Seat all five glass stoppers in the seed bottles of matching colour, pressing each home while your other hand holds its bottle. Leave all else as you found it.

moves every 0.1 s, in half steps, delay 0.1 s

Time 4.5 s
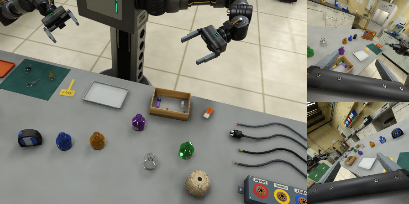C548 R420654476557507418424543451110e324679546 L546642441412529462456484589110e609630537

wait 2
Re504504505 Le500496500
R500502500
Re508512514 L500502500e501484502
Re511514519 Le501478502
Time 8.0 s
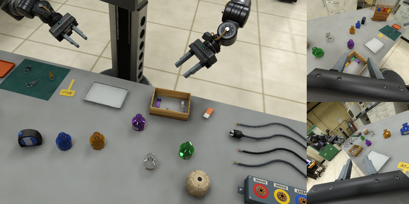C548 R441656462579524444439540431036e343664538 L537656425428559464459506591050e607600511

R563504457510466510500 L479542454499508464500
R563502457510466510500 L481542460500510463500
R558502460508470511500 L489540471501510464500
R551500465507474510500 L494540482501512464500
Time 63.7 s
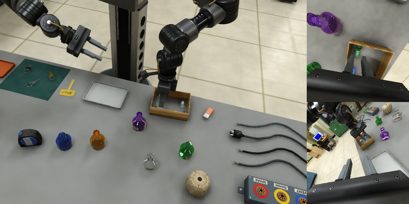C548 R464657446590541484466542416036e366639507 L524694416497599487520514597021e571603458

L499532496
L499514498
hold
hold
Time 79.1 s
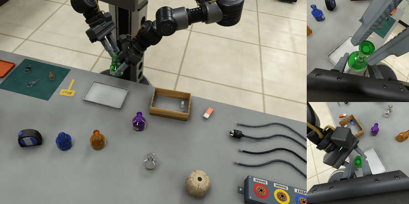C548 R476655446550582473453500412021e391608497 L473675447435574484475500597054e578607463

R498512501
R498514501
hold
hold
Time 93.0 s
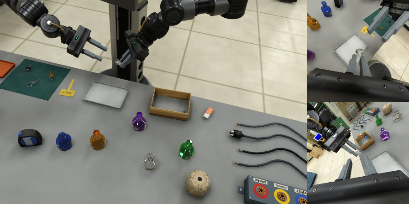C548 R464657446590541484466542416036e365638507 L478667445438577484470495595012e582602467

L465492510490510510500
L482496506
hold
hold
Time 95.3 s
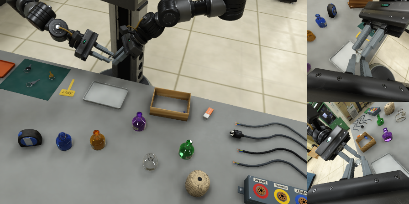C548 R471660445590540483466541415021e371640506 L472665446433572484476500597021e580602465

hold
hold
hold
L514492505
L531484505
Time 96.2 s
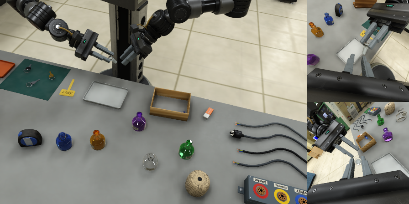C548 R471660445590540483466541415021e371640506 L483662443435573480470500595027e587604472

L532528395504470495540
L532528390503468493529
R500498500499500506500 L533526392501468494500e478490476
R501496502497502512500 L534524394500468497500
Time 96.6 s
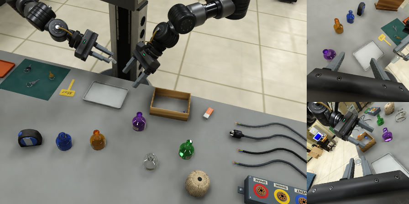C548 R471660445590540483466541415021e371640506 L490668421443576469450499587078e585604470

R501494502491502521500 L533524392499468498500
R500492500490502530500 L533526392499468498500
R499488498490502534500 L535526391499468498500
R500488500490502537500 L535524391499468498500
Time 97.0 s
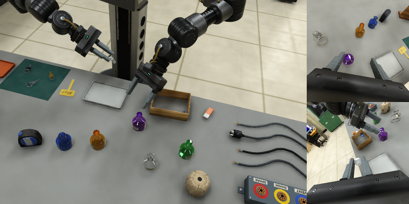C548 R471659445582554479459529414021e372633504 L498673398452577457432499574078e580604465

R498488501491500539500 L536524393497468500500
R498488501491500539500 L534524394496468501500
R497488500493500537500 L533524392496468501500
R497488500493498535500 L531522393496468501500e442512461
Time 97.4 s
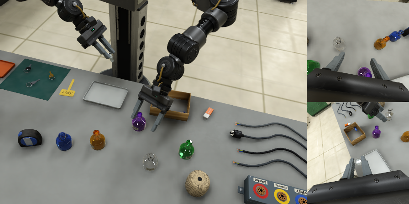C548 R471656445564572475453511412021e377618499 L505678376463576447417499556078e571605458

R497490500496498528500 L530522399494470502500e441512463
R498494501497500520500 L527520408494474502500
R498498501 L521516430496480501500
R498498501500500503500 L512508452496486501500
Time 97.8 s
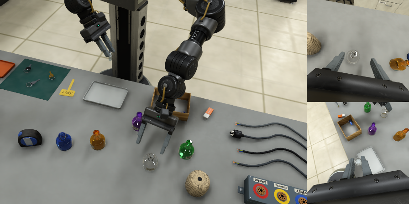C548 R471655445551582473453500412021e385606498 L512683355473574439408499539078e560608450

L505504476
L500500493
hold
hold
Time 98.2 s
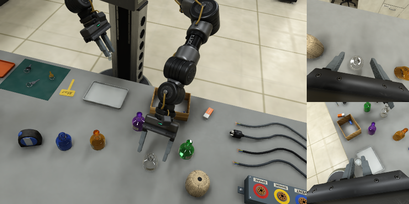C548 R470654445550582473453500412021e386605498 L513684351476574437406500535078e555610448

R500500500
hold
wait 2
L497514500
L495532496500500500488
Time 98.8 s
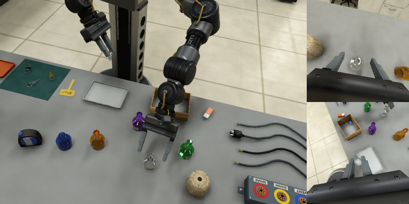C548 R471654445550582473453500412021e386606498 L513684351476573436406500535078e555610448

L495550496
L495558496
L497550500
L498532501
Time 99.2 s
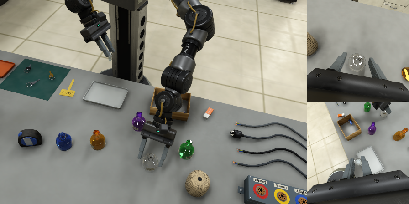C548 R470654445550582473453500412021e386606498 L512695350476574437406500535066e551616447

L501514502
hold
L500500500
L500500500500500500460
L498500501500500500460
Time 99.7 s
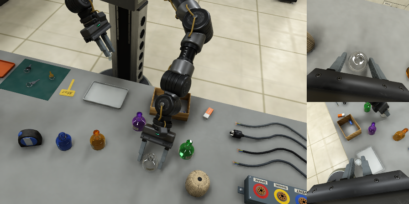C548 R471654445550582473453500412021e386606498 L512698350476573436406500535066e550619447

L500498500500500500460
L500498500500500500460
L500498500500500500490
L498498501500500500490
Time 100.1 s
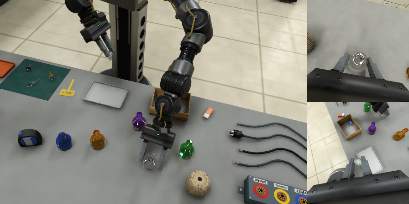C548 R471654445550582473453500412021e386606498 L512698350476574437406500535054e550619447

L498498501500500500490
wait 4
L500482500
L500464500500502500500
L498436501502510499500
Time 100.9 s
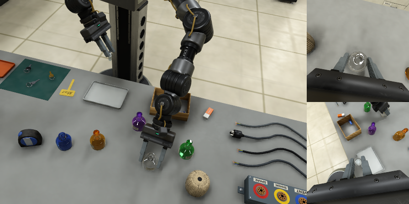C548 R471655445550582473453500412021e386606498 L512696350476573437406500535054e550618447

L496418508503518498500
L489406523503522498500
L482412543505526496500
L471440568505528496500
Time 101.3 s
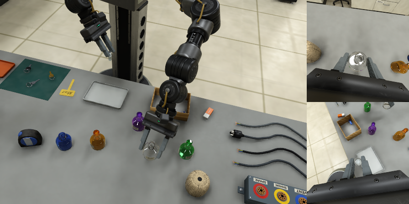C548 R470655445550582473453500412021e386606498 L510679353469575441412501547054e555609448

L461472593503528498500e550472528
L458494605504528499500e553482533
L457502608504528499500e546494529
L456504606503528500500e543500528
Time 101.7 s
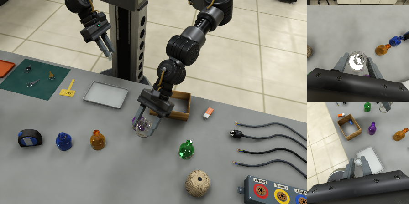C548 R471654445550582473453500412021e386606498 L503673372460577450423501563054e565602454

L455504609503528500500e540500528
L455502609503528500500e532500524
L455502609501528502500e528502522
L457504608501528502500
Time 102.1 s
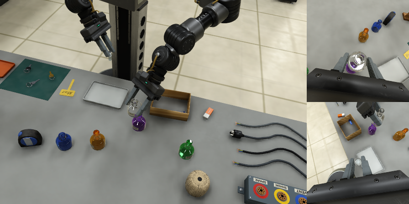C548 R471655445550582473453500412021e386606498 L494674394451577460437500577054e573602459

L457504608500528503500
L457504608500528503500
L455504609500528503500
L455502609500528503500
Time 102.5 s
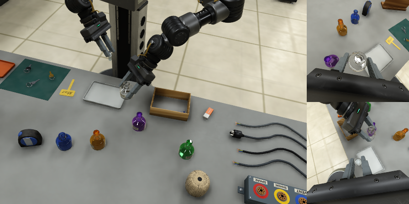C548 R471654445550582473453500412021e386606498 L485674416443576470453500588054e578603463

L457500608499528506500
L460500601499526506500e501502502
L464502590499522506500e495500496
L472500567500516503500
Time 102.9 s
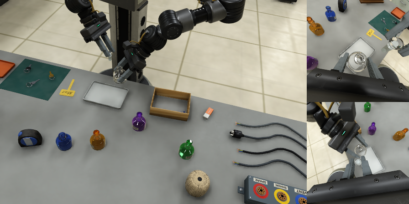C548 R471655445550582473453500412021e386606498 L476675438436574480470500596054e579605464

L483500545
L490500524500504500500
L497500510
L500500503
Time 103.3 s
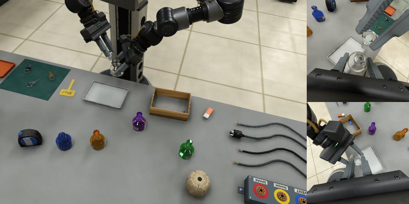C548 R470654445550582473453500412021e386606498 L473675446434574484476500597054e578605463

hold
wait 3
R512498503
R524500505499500498500
R527502507498500497500
